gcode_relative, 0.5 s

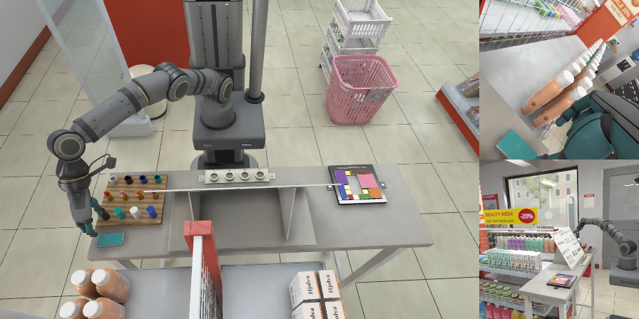R 580 -294 969, -1 0 -100, 100 6 -1, 29, tips 13 11 105, 13 68 105, 5 37 62. Base. Camera 876 55 1631, -59 3 -81, 3 100 1

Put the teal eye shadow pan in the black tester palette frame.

G91 G1 X1.7 Y-0.1 Z-58.9 A-0.2 B-0.1 C0.8 S28.9
